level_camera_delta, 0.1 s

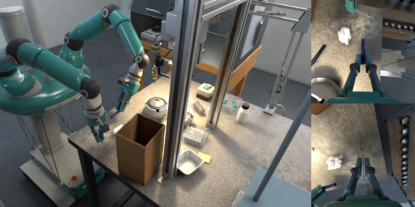R -195 675 664, 3 100 1, -81 3 -59, 7. L -132 663 843, -38 79 -48, -84 -7 54, 12. Camera 714, 3 60 80, 100 -4 0

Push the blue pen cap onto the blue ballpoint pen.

R502469506505511491493 L484470506504483519488
